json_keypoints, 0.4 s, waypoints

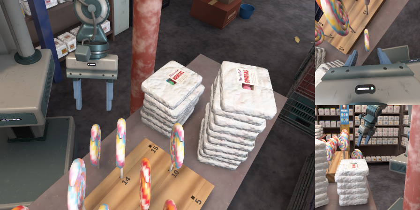R 275 395 220, 42 -4 -91, -8 -100 1, 60. Camera 697 443 696, -65 17 -74, 14 98 10
{"arm": {"points": [224.5, 400.4, 329.0, 277.9, 435.0, 219.7, 271.3, 355.0, 220.6]}}

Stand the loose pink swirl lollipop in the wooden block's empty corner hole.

{"arm": {"points": [260.3, 395.3, 266.4, 315.7, 430.4, 158.2, 308.8, 350.4, 158.5]}}
